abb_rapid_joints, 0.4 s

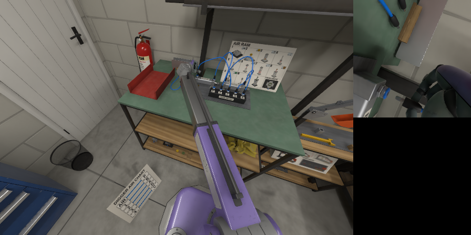R joints -31 97 305 -62 -50 -11, 917 331 924, 57 -74 -36, 79 61 0, 0, tips 17 36 104, 19 58 104, 7 33 70, -8 29 64, -17 31 56. Torso joints 420. Base. Head 20 50. Camera 29 199 1396, 60 22 -77, 34 -94 0
MoveAbsJ [-31.3,96.7,305.4,-61.6,-49.8,-11.0], vmax, fine, tool0;
g_MoveTo 0.0;
Set_thumb [16.8,36.1,104.5];
Set_index [19.0,57.8,103.5];
Set_middle [6.9,32.7,69.9];
Set_ring [-7.5,29.2,63.6];
Set_little [-17.1,31.4,56.3];
Set_torso [420.4];
Set_base [0.0,0.0,0.0];
Set_head [20.1,50.0];

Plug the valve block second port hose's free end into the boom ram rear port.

MoveAbsJ [-31.4,96.0,303.7,-64.3,-49.2,-9.5], vmax, fine, tool0;
g_MoveTo 0.1;
Set_thumb [19.2,55.9,89.5];
Set_index [23.8,38.6,89.2];
Set_middle [6.9,32.9,70.3];
Set_ring [-7.7,29.4,62.2];
Set_little [-16.6,31.4,56.9];
Set_base [0.0,0.1,0.0];
